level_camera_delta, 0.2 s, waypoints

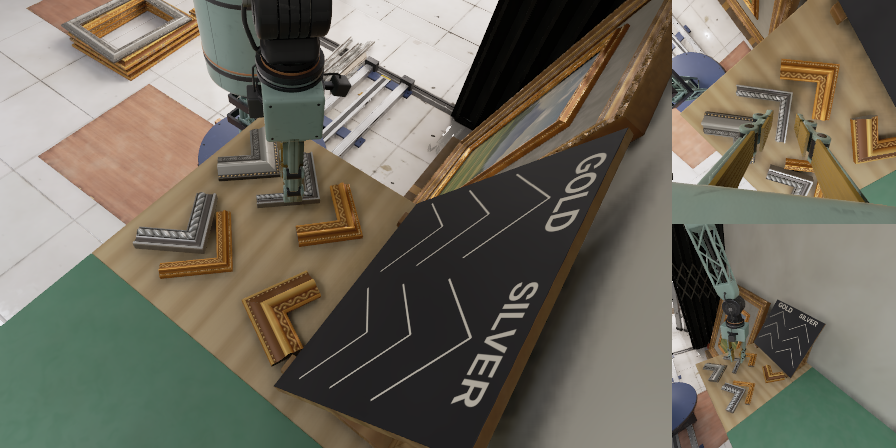R -30 622 479, 0 100 0, 15 0 -99, 44. Base. Camera 687, 7 85 53, 100 -8 0

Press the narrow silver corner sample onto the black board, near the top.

R499526500500500500500 B500500500
